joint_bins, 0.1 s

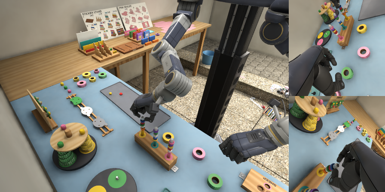R joints -20 66 -49 38 9 -110 113, 583 -7 943, 1 -2 -100, 30 -95 2, 10, tips 18 29 107, 18 64 108, 7 43 72, -10 40 62, -22 39 55. L joints 80 63 -84 90 89 -67 -45, 471 321 942, 1 -2 -100, -66 75 -2, 11, tips 18 -29 106, 17 -65 108, 7 -44 74, -10 -40 66, -22 -39 60. Torso joints 631. Base. Camera 907 356 1444, -53 -58 -62, -74 67 0

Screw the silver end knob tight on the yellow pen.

143 119 119 156 126 138 101 26 128 128 128 128 128 128 127 128 129 128 128 129 128 128 128 128 128 128 128 128 128 128 29 128 128 128 128 128 128 128 128 128 128 128 128 128 128 128 128 128 128 128
